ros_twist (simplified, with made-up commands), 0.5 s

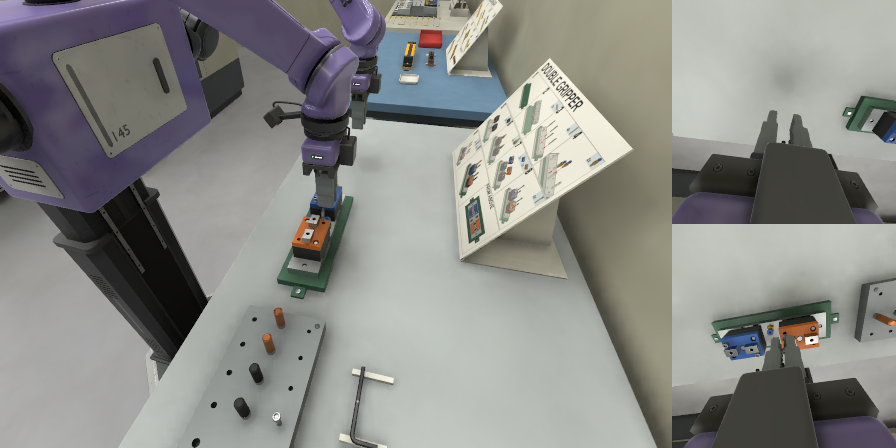R 446 5 133, 0 -1 -100, 5 -100 1, 8. L 428 342 122, 0 0 -100, 0 -100 0, 21. Base. Camera 580 -408 471, -20 71 -68, 96 27 0

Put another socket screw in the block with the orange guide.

right_twist: {linear: {x: 0.000, y: 0.000, z: -0.028}, angular: {x: 0.06, y: 0.01, z: 0.00}}
right_gripper: {position: 0.000}
left_twist: {linear: {x: 0.000, y: 0.000, z: 0.000}, angular: {x: 0.00, y: 0.00, z: 0.00}}
left_gripper: {position: 0.021}
cmd_vel: {linear: {x: 0.000, y: 0.000}, angular: {z: 0.000}}
